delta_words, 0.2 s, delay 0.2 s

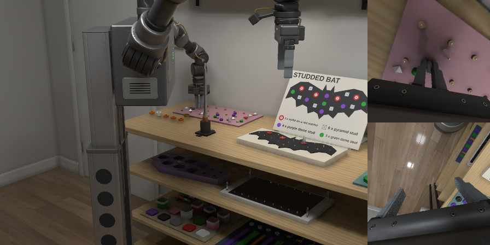R 266 229 1217, 0 100 0, 6 0 100, 110. L 71 656 2440, 0 100 0, 91 0 -41, 13. Base. Camera 679, -1 29 96, 100 2 0

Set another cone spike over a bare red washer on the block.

R right 0 L up 16 close 13
